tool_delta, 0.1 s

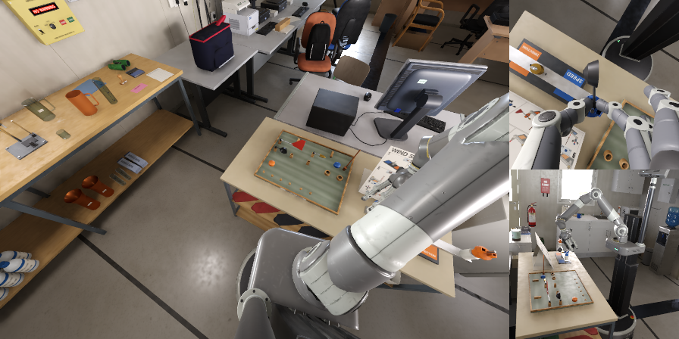R 591 708 273, -6 94 -34, -100 -5 3, 4, tips 0 -15 175, 30 94 176, 0 12 177, -30 97 176. Base. Camera 925, 0 85 53, 100 0 0

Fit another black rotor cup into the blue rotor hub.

R500500501500500500496t500517493i500500500m500474487r500500500 B500500500
